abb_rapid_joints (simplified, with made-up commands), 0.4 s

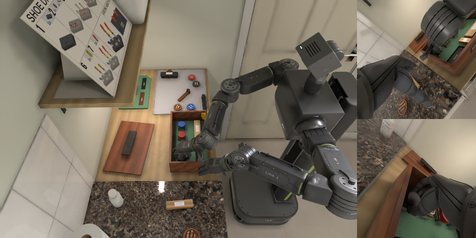R joints 84 -14 -95 56 44 -81 90, 599 142 59, 9 -2 -100, 97 -22 9, 37, tips 12 14 105, 21 63 106, 5 64 105, -8 34 48, -19 34 43. L joints -16 118 17 124 91 -43 36, 468 285 190, 0 0 -100, -97 25 0, 81, tips 13 10 103, 18 -89 104, 3 -90 105, -11 -90 102, -24 -88 86. Torso joints 735. Base. Camera 576 732 1088, 3 -63 -78, -100 -1 -3
T_ROB_R: MoveAbsJ [84.0,-13.8,-95.3,56.3,44.5,-81.0,89.6], v10, fine, tool0;
T_ROB_R: g_MoveTo 37.3;
T_ROB_R: Set_thumb [11.8,13.6,104.6];
T_ROB_R: Set_index [20.6,63.1,105.6];
T_ROB_R: Set_middle [4.5,63.8,105.3];
T_ROB_R: Set_ring [-8.0,34.3,47.8];
T_ROB_R: Set_little [-18.8,34.2,42.7];
T_ROB_L: MoveAbsJ [-15.5,117.7,17.3,124.1,90.9,-43.1,36.2], v10, fine, tool0;
T_ROB_L: g_MoveTo 80.6;
T_ROB_L: Set_thumb [12.7,10.3,103.3];
T_ROB_L: Set_index [17.8,-89.0,104.3];
T_ROB_L: Set_middle [3.4,-89.5,105.3];
T_ROB_L: Set_ring [-10.6,-90.1,102.1];
T_ROB_L: Set_little [-23.7,-87.9,85.8];
Set_torso [734.6];
Set_base [0.0,0.0,0.0];

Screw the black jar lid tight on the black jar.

T_ROB_R: MoveAbsJ [87.9,-3.6,-96.2,69.7,48.3,-67.1,74.7], v150, fine, tool0;
T_ROB_R: g_MoveTo 46.4;
T_ROB_R: Set_thumb [12.7,9.1,104.6];
T_ROB_R: Set_index [20.6,68.9,105.8];
T_ROB_R: Set_middle [4.5,69.1,105.3];
T_ROB_R: Set_ring [-8.1,34.3,50.4];
T_ROB_R: Set_little [-17.8,33.2,46.7];
T_ROB_L: MoveAbsJ [-15.1,117.9,17.7,123.8,91.9,-43.6,35.7], v10, fine, tool0;
Set_torso [730.0];
Set_base [0.0,0.1,0.0];
